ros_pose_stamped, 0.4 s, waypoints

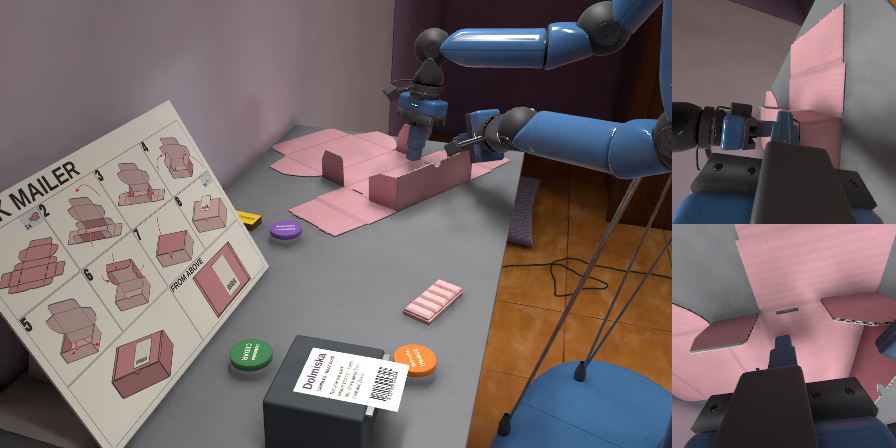R 541 25 33, 4 15 -99, -98 20 0, 0. L 441 9 80, 73 -53 -44, -35 26 -90, 0. Base. Camera -116 1183 575, 53 -71 -47, -80 -60 1
right_pose: {position: {x: 0.5406, y: 0.0246, z: 0.0328}, orientation: {x: -0.629, y: 0.773, z: 0.048, w: 0.062}}
right_gripper: {position: 0.0000}
left_pose: {position: {x: 0.4412, y: 0.0087, z: 0.0805}, orientation: {x: -0.385, y: 0.755, z: -0.473, w: 0.241}}
left_gripper: {position: 0.0000}
base: {forward: 0.0000, left: 0.0000, turn_left: 0.000}

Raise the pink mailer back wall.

right_pose: {position: {x: 0.6161, y: 0.0013, z: 0.0339}, orientation: {x: -0.628, y: 0.773, z: 0.059, w: 0.069}}
left_pose: {position: {x: 0.4402, y: 0.0090, z: 0.0749}, orientation: {x: -0.387, y: 0.758, z: -0.467, w: 0.237}}
